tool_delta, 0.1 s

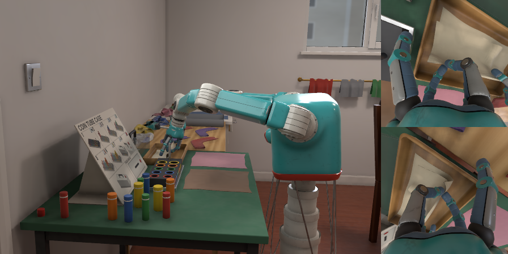R -75 425 1821, -16 99 2, 93 16 -34, 0, tips 0 -10 120, 75 0 122, 0 1 118, -75 0 122. L -88 424 1630, -26 96 8, -85 -26 46, 0, tips 0 10 120, 75 0 121, 0 -1 118, -75 0 122. Base. Camera 481, 0 19 98, 100 -1 0

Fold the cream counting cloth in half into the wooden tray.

R502508505497500500500t500528474i500500500m500467459 L496493503502500500500t500485491i500500500m500519484r500500500 B500500500
